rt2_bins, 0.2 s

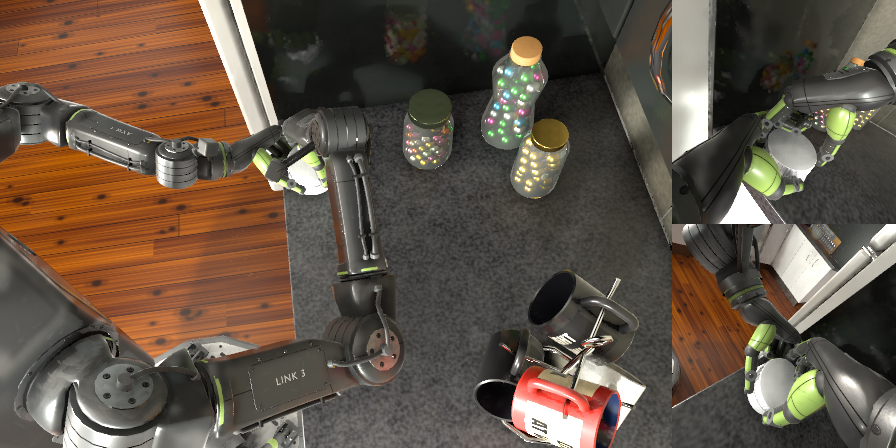R 500 -48 46, 0 0 -100, 29 96 0, 56, tips 15 -3 124, 16 93 126, 7 43 74, -10 40 66, -21 39 59. L 495 -47 26, 25 -81 -53, -97 -25 -7, 92, tips 17 -7 125, 26 -135 107, 6 -94 126, -9 -40 59, -21 -40 53. Camera 145 -502 942, 29 34 -90, 62 -78 -9

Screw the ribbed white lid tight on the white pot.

0 128 128 128 128 128 128 112 128 125 128 128 127 128 128 128 128 128 128 128 128 128 128 128 128 128 128 128 128 50 128 128 128 128 128 128 128 128 128 128 128 128 128 128 128
